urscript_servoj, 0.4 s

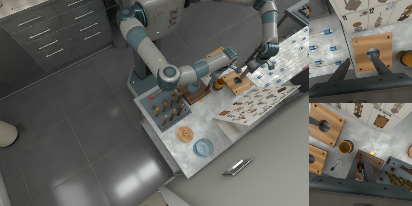R joints 92 8 -91 94 -88 89 -110, 561 67 948, 0 0 -100, 26 -96 0, 21. L joints 90 52 -100 94 -91 80 -143, 633 364 873, 0 0 -100, -8 -100 0, 83. Torso joints 684. Base. Camera 805 -566 1901, -31 23 -92, 56 83 2
servoj([1.6106, 0.1436, -1.5957, 1.6402, -1.5361, 1.5461, -1.9133]) # right
rq_move(214) # right
servoj([1.5682, 0.9100, -1.7410, 1.6328, -1.5857, 1.3979, -2.4926]) # left
rq_move(91) # left
set_torso([0.684])
set_base([0.000, 0.000, 0.0000])

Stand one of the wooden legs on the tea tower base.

servoj([1.6098, 0.1435, -1.5974, 1.6413, -1.5385, 1.5453, -1.9121]) # right
rq_move(180) # right
servoj([1.5680, 0.9096, -1.7410, 1.6320, -1.5855, 1.3980, -2.4931]) # left
set_base([0.000, 0.000, 0.0001])
